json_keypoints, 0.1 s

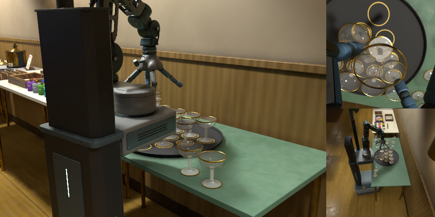R 348 181 922, 0 -1 -100, 62 79 0, 81, tips 0 -51 157, 130 0 132, 0 49 158, -130 0 132. Base. Camera -729 -753 1227, 75 61 -26, 62 -78 -2
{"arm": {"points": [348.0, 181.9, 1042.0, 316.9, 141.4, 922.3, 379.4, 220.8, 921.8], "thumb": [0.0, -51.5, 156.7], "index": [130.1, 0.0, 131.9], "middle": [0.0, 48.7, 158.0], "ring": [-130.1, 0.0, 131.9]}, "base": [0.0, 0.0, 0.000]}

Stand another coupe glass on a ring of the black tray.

{"arm": {"points": [345.6, 196.7, 1036.9, 319.2, 162.9, 916.8, 372.2, 230.9, 917.0], "thumb": [0.0, -46.2, 155.9], "index": [130.4, 0.0, 131.7], "middle": [0.0, 41.8, 156.7], "ring": [-130.4, 0.0, 131.7]}, "base": [0.1, 0.0, 0.000]}
